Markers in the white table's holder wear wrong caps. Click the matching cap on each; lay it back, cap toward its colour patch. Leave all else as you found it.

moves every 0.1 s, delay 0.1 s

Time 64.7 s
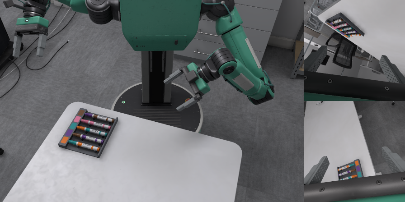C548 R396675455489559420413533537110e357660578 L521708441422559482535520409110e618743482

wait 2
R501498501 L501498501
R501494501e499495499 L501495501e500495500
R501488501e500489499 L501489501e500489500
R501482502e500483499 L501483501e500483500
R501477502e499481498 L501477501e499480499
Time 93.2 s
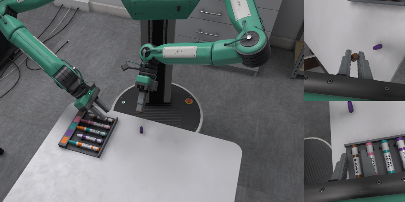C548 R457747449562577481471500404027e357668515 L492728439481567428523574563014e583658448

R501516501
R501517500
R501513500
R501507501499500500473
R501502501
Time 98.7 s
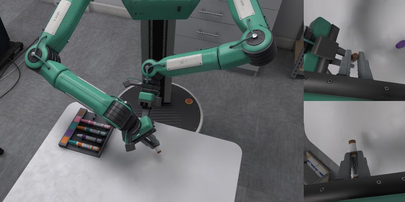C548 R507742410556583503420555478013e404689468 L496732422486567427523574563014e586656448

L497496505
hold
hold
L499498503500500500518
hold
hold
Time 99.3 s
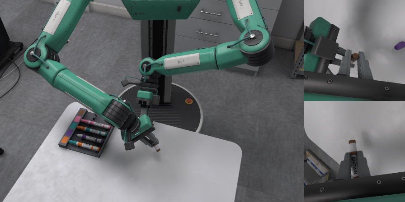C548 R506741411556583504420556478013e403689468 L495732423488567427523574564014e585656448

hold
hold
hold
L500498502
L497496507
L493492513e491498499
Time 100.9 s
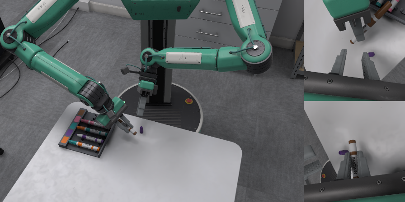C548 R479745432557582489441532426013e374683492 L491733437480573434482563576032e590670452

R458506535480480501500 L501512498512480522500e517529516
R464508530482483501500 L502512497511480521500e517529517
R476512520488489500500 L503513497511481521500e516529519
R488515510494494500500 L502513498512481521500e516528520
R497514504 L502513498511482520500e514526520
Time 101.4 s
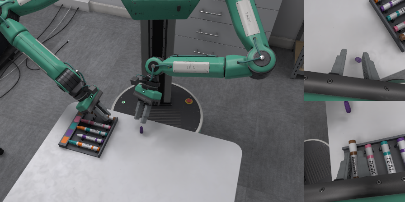C548 R458750448561577481469502405013e358671513 L492740436473577442435530570032e599685461

R500511501 L502511499509485517500
R501505501 L502507500506490512500
R500501501499500500514 L501503501503494506500
hold
L500499501500500501500
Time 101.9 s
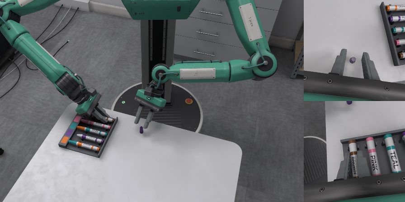C548 R457755449562576481471500404021e358673514 L492745435466577446416501554032e604696469

L501499500
R502498501
R502491501 L501499501
R501484500
R499481497
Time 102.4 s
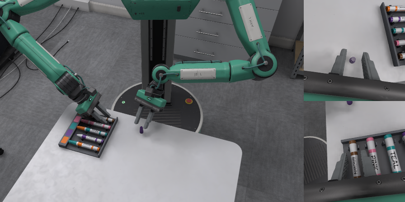C548 R457754449562576481471500404027e358672514 L492746435465577446416500554032e604696470

R498482492
R494489478
R489496463500500501500
R487499455
R487499456e511507478
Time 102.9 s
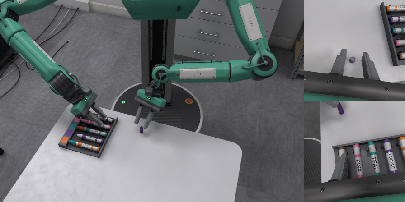C548 R454747439562577481471500404027e359671511 L492746435465576446416500554032e604696470

R490499466
R493498478
R497499491
hold
R501499501500500500500
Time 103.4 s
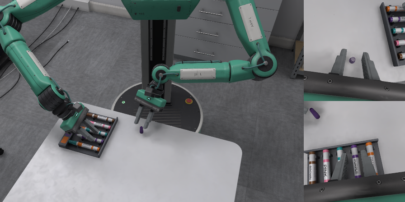C548 R449747423561577481471500404027e362673504 L492746435465576446416500554032e604696470

hold
hold
R501504501 L501504501
R501509501 L501511501
R501515502 L500517501
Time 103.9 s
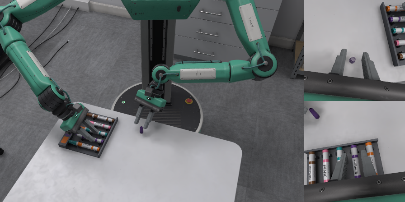C548 R449748423562577481471500404027e363674504 L492746435465577446416500554032e604696470

R501517501 L500520502
R501512501 L501517502e497505503
R501505501500500500473 L501509501500500500468
L501504500
hold
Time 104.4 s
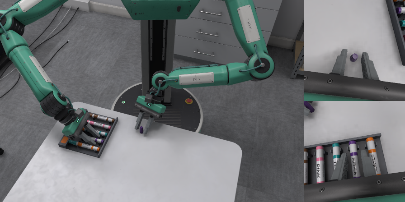C548 R449755423562576482471500404027e364677504 L492755435465577446416500554019e603699472

hold
hold
hold
L501499501
R501494501 L501494501499500499500
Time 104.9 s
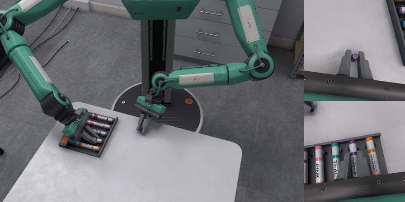C548 R449755423562577482471500404013e364677504 L492755435465576446416500554014e603699472

R501488501 L500486501498502498500
R502482500500501500500 L500474502496507493500
R506480499502502500500 L500467502493511488500e494473478
R519485497507506500500 L499470503491515483500
R533492494512511500500 L499478503489518480500
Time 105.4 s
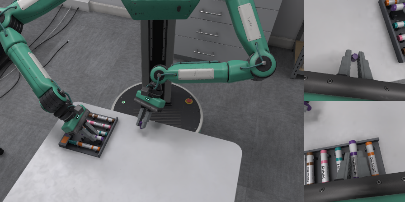C548 R450748423561577481470501405013e363675504 L492746435468577444422512561014e602693467

R547493490517517500500 L500483503488519479500
R556493488521520500500 L501485503488520479500
R561493488522521500500e538512455 L501486504489520479500e483468481
R560492488522522499500 L500486503489519479500e481466482
R560492488523522499500 L500486499488520480500
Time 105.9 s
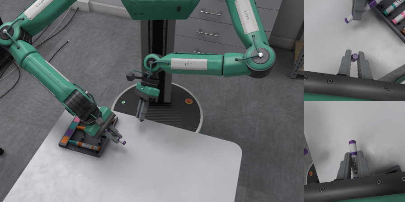C548 R476745417557581490443530424013e377680485 L492736437476575438460551576014e594677456

R559493489523522499500 L500486496487521481500
R551494490522521500500 L501487491488522482500
R539494492519518500500 L501488487490521485500
R523496496513513500500 L500491486493517489500
R510498499507508500500 L500494488496511494500e501481497
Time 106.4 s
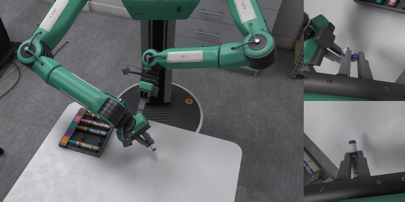C548 R504742411556583502422554468013e400685468 L491729433476569432512572568014e589659449

R503499501 L500497493498506498500
R501499501501501500500 L500498498
L501499500
hold
hold
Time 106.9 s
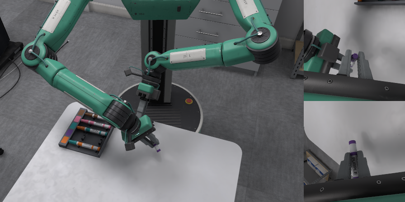C548 R507741411556583504420555478013e402685466 L491728429472568432523574564014e590654448

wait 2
R500499501 L504502497
L507505493
L508505492
L508503494
L506501496
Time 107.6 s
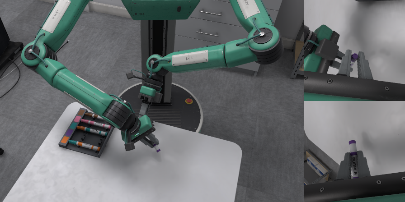C548 R506741411556583504420555478013e402685466 L493730426472568432523574564014e592655449

L503501498
L501501499
L498502499
L497502498
L496502499
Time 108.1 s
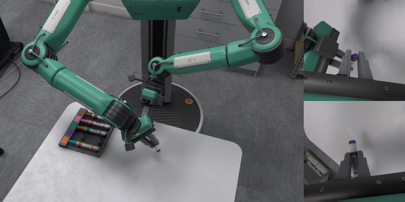C548 R506742411556583504420555478013e402685466 L494731425472567432523574564014e593655449

L497500499
L498499499
L500500500499500499500
L502502501498498498500
L503503498498494495500
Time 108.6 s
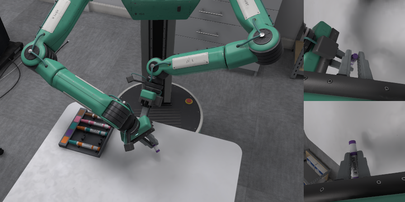C548 R506742411556583504420555477013e402685467 L494731424473568431523574564014e592655449

L505503494497491492500e479500497
L507504491498493494500e487499498
L510507487
L512508486
L513508485
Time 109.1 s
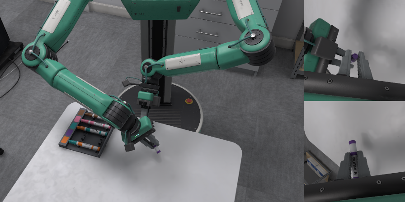C548 R507742410556583502420555478013e403685466 L495733422485567428523574564014e586656448

L511507486
hold
L505503493
L501499499
L498496503
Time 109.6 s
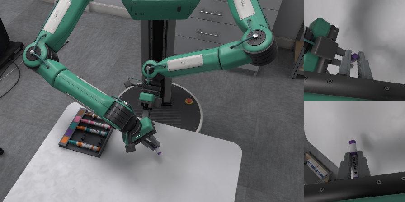C548 R507743409556583502420555478013e403686466 L496733422484567428523574564014e587656448

L496495505
L497496505
hold
hold
L499498502499500500518
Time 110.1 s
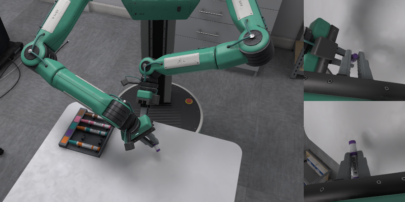C548 R506741411556583504420555478013e402685466 L495732423487567427523574564014e585656448

hold
hold
L501499502
L501499502
L497496507
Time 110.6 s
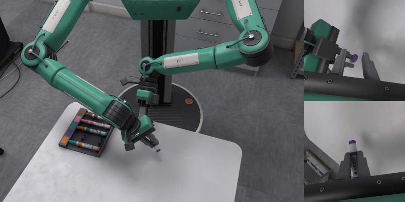C548 R506741411556583504420555478013e402685466 L494732424487567427523574563032e584656448

L493492513e492495498
R500499501499499500500 L491490518500501500500
R497499502496496500500 L492490521500501501500
R487500504490491500500 L497494524501502502500
R475502507485486500500 L503498525501503503500
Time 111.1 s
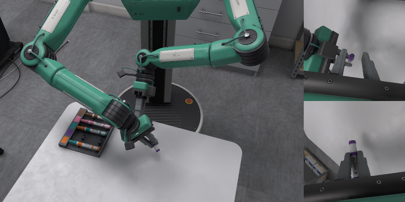C548 R505742411556583502421554472013e402685467 L490728432485567427523574563032e580655447

R459504510481482500500 L505499519
R448505513478479500500 L503500511501501501500
R441506514477479501500
R441505514477479501500
R441505514477478501500
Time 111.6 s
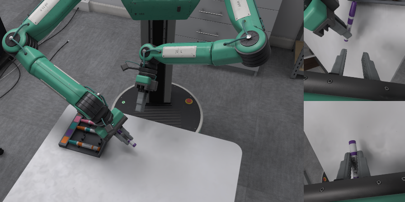C548 R479745417557582490439534429013e382682481 L492728439482568429523574564032e582657448

R443506514478478501500
R449507512480481501500
R457509510483484500500 L501499501
R472513507489489500500e490495516
R487515503494494501500
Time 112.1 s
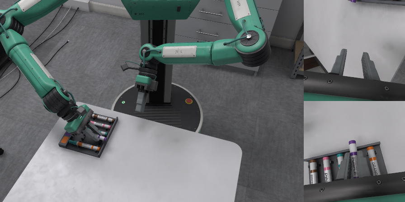C548 R451749423561577482468503405013e364676502 L492728439482568429523574564032e583657448

R496513501
R500510502
R501505502
R501502501500500500514
hold
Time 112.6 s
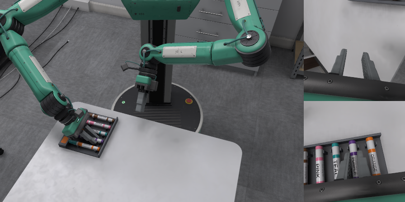C548 R449755423562577481471500404013e364677504 L492728438482568429523574564032e582657448

R501499500
hold
R501497501
R501491501
R501484502
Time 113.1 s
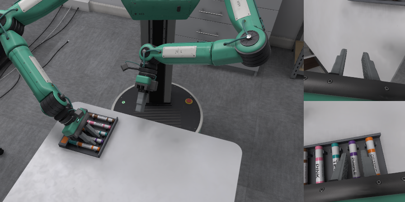C548 R449754423562577481471500404027e364677503 L492728438482568429523574564032e582657448

R502481505
R504482511
R507488519
R508495524
R506499518
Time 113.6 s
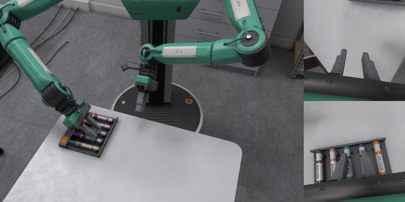C548 R451747429561577481471500404027e361672506 L492728438482568429523574564032e582657448

hold
hold
hold
R501503501
R501509501
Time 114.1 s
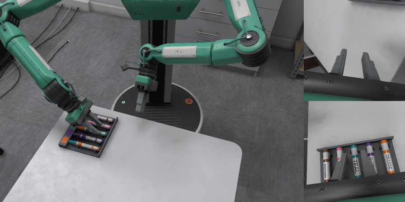C548 R452747432562577481471500404027e360672508 L492728438482568429523574564032e582657448

R501515501
R501517501
R501513501
R500506500499500500473
hold
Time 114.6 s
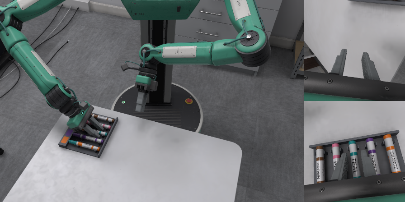C548 R452755432562577481471500404026e362675507 L492728438482568429523574564032e582657448

R501500501
hold
R501499501
R501494501
R501488501
R502482501501501500500
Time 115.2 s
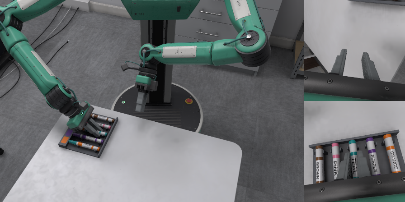C548 R452754432562576481471500404013e362675507 L492728438482568429523574564032e582657448

R506480499502502500500
R518485494507506500500
R533491489513511500500
R545494483518516500500
R554493480521520500500e534517454
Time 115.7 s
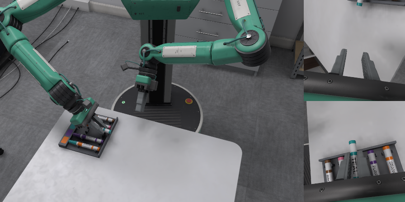C548 R459747429560578484462510408013e364675502 L492728439482568429523574564032e583657448

R557493479522522500500e540515452
R557492478522522500500 L500499500
R557492478522522499500 L500499496499499500500
R556492479522522499500 L499499492499499499500
R548493483521521500500 L498498488499499498500
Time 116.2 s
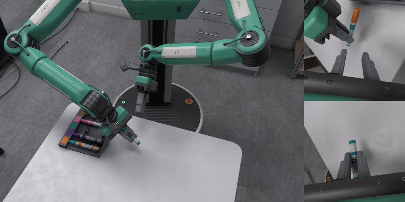C548 R489743417556583495432543440013e386684478 L492728437482567428523574563032e582657448

R538495487519518500500 L497498486499498498500e493496499
R523496492514513499500 L497498488e494495499
R509498498508508499500 L498498491500499499500
L499499495500499499500
hold
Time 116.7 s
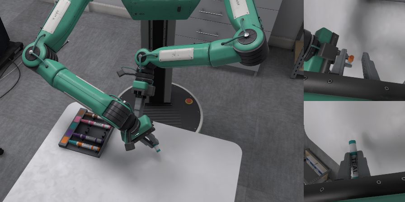C548 R506741411557582504420556477013e402686467 L490728431486567427523574564032e580655447

hold
R501499501
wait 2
L502500498
L505502495
L508506490
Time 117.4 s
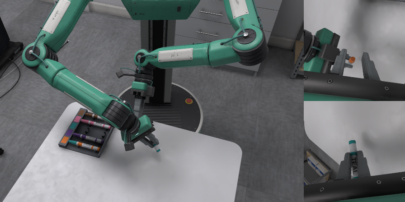C548 R506741411557582504420556478013e402687467 L490728430487567427523574564032e580655447

L510509487
L510508487
L509506490
L506503495
L502501499
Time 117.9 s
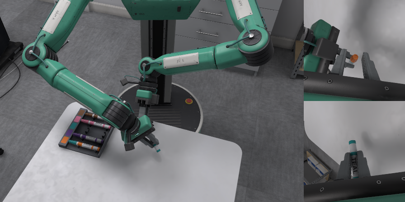C548 R506741411557582504420556478013e402687467 L495732423487567427523574564032e584656448

hold
hold
L500499501500500500468
hold
hold
L501499501
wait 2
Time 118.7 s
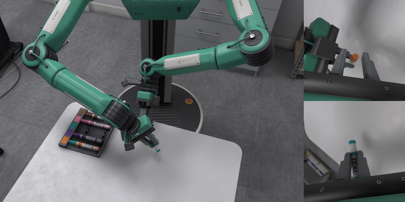C548 R506741411557582504420556478013e402687467 L495732423487567427523574564032e585656448

hold
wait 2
L499497503
L497495506
L494493510
L491491514
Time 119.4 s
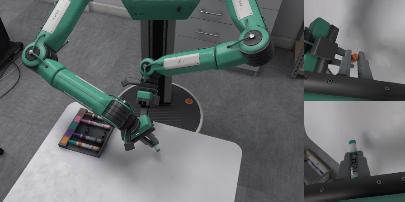C548 R506741411557582504420556478013e402686467 L495732423487567427523573564014e584656448

L492491514
L493492512e491497499
L494494509e492497499
L496496507e496498499
L499497504
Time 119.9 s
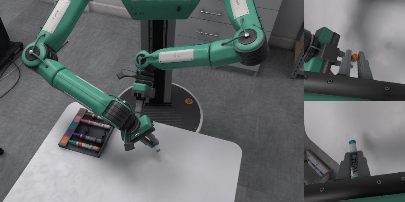C548 R506741411557582504420556478013e402686467 L490728429487567427523574564014e580655447

hold
hold
hold
R498499502497497501500 L502500507500500502500
R493500504493493501500 L503501514501500504500
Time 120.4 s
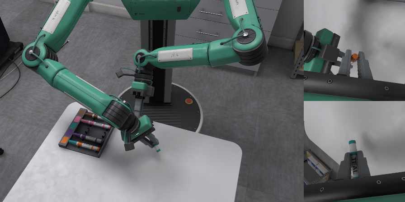C548 R506741411557582504420556477013e402687467 L490728430487567427523574564014e579655447

R480502509487488500500 L505505518504496508500
R466503515482483500500 L505508519507492514500
R453504520479480500500 L502512513509487518500
R447505522477479501500 L501515505511483520500e518531511
R444507523477478501500 L501516499511480521500e518531512
